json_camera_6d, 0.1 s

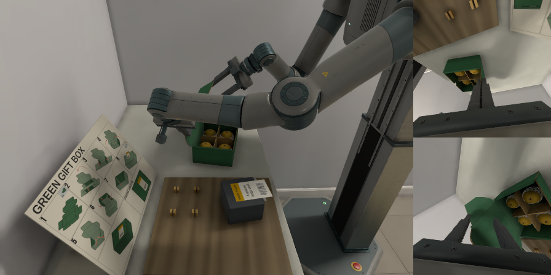R 31 -192 1125, -73 47 50, 32 88 -35, 67. L -70 -19 956, 19 28 94, -97 -8 22, 2. Base. Camera 689, -1 -83 -56
{"right": {"position": [0.031, -0.192, 1.125], "rotation": [0.604, 0.100, 0.791, 0.318, 0.879, -0.354], "gripper": 0.067}, "left": {"position": [-0.070, -0.019, 0.956], "rotation": [-0.138, 0.956, -0.257, -0.972, -0.081, 0.222], "gripper": 0.002}, "base": [0.000, 0.000, 0.000]}

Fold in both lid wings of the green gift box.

{"right": {"position": [0.000, -0.205, 1.148], "rotation": [0.601, 0.098, 0.793, 0.316, 0.882, -0.349], "gripper": 0.067}, "left": {"position": [-0.070, -0.020, 0.957], "rotation": [-0.138, 0.956, -0.259, -0.971, -0.079, 0.224], "gripper": 0.000}, "base": [0.000, 0.000, 0.000]}
